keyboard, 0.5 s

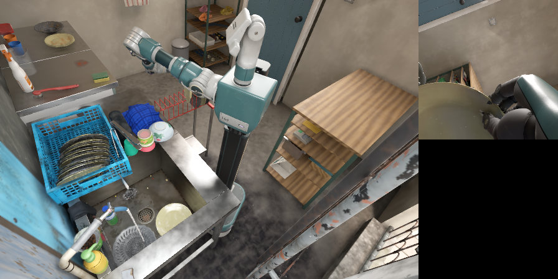R -81 798 1219, 71 70 -10, 59 -51 62, 0, tips 17 58 119, 21 71 125, 4 68 125, -13 64 121, -28 68 109. Base. Camera 1251, 7 75 66, 100 -9 0

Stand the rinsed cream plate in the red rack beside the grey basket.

> a6 f7 w99 k2 q17 l7
